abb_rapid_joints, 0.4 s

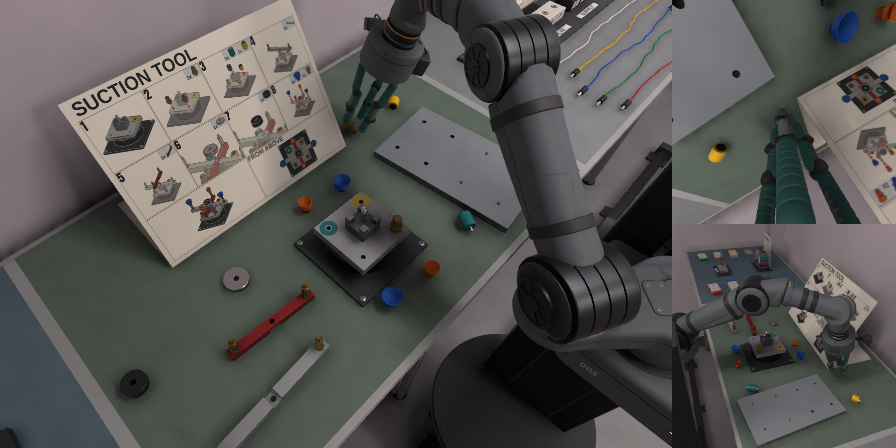R joints 44 73 50 53 -6 82 106, 16 -610 46, 19 -25 -95, 94 33 10, 28. Torso joints 674. Camera 550 -136 675, -41 -41 -82, -71 70 0
MoveAbsJ [43.6,72.7,50.3,53.5,-6.0,81.5,106.3], vmax, fine, tool0;
g_MoveTo 27.6;
Set_torso [674.3];

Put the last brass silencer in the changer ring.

MoveAbsJ [43.1,72.7,53.3,53.2,-5.1,78.6,106.8], vmax, fine, tool0;
g_MoveTo 27.4;
